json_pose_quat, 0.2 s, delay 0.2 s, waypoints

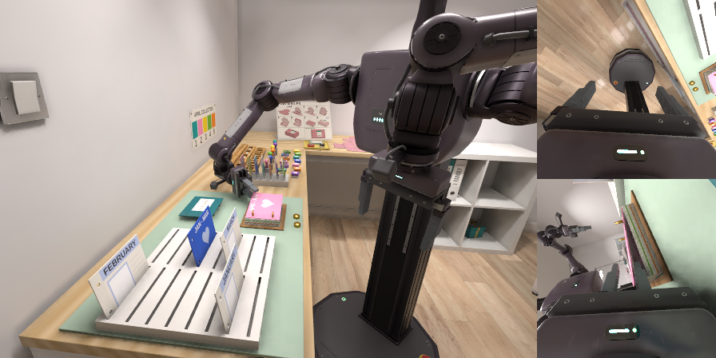R 315 -366 64, -1 99 -16, -16 -16 -97, 26. L 397 161 222, -15 -10 -98, -1 -99 10, 110. Base. Camera 839 348 465, -59 -72 -36, -78 63 3
{"right": {"position": [0.315, -0.366, 0.064], "rotation": [0.645, -0.760, 0.058, 0.056], "gripper": 0.026}, "left": {"position": [0.397, 0.161, 0.222], "rotation": [0.050, 0.996, -0.009, -0.076], "gripper": 0.110}, "base": [0.000, 0.000, 0.000]}

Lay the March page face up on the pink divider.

{"right": {"position": [0.312, -0.388, 0.064], "rotation": [0.642, -0.763, 0.054, 0.050]}, "left": {"rotation": [0.050, 0.996, -0.010, -0.076]}}
